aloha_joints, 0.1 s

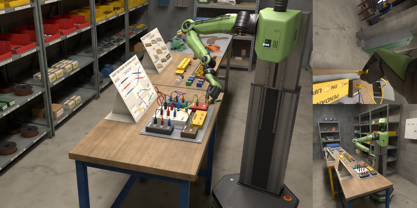R joints -52 76 141 -23 6, 313 -231 951, 52 -14 -84, 36 93 7, 1, tips 15 35 124, 16 59 125, 7 45 62, -10 43 56. Torso joints 779. Base. Camera 1927 441 1676, -78 -48 -40, -53 85 1
[-0.911, 1.320, 2.453, -0.405, 0.112, 0.01, 0.015, 0.035, 0.124, 0.016, 0.059, 0.125, 0.007, 0.045, 0.062, -0.010, 0.043, 0.056, 0.779, 0.000, 0.000, 0.000]

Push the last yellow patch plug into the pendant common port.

[-0.919, 1.227, 2.465, -0.434, -0.120, 0.00, 0.017, 0.045, 0.121, 0.017, 0.049, 0.122, 0.007, 0.045, 0.062, -0.010, 0.043, 0.056, 0.779, 0.000, 0.000, 0.000]
